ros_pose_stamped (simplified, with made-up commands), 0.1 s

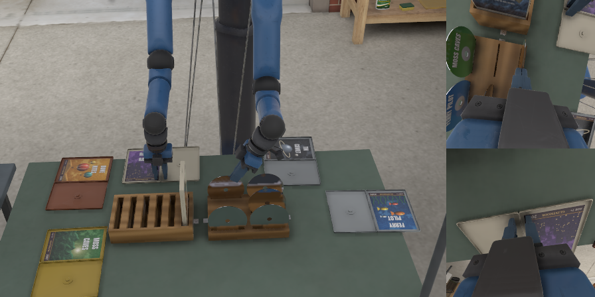R 535 29 17, 0 0 -100, 49 -87 0, 22. L 535 323 121, 25 -44 -86, -87 -50 0, 0. Base. Camera 1715 928 1303, -68 -37 -63, -46 89 -2
right_pose: {position: {x: 0.5346, y: 0.0294, z: 0.0168}, orientation: {x: 0.967, y: 0.253, z: -0.002, w: 0.002}}
right_gripper: {position: 0.0219}
left_pose: {position: {x: 0.5348, y: 0.3229, z: 0.1214}, orientation: {x: 0.835, y: -0.484, z: 0.226, w: 0.130}}
left_gripper: {position: 0.0000}
base: {forward: 0.0000, left: 0.0000, turn_left: 0.000}

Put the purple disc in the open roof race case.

right_pose: {position: {x: 0.5345, y: 0.0293, z: 0.0168}, orientation: {x: 0.967, y: 0.253, z: -0.002, w: 0.001}}
left_pose: {position: {x: 0.5340, y: 0.3228, z: 0.1305}, orientation: {x: 0.835, y: -0.484, z: 0.226, w: 0.127}}
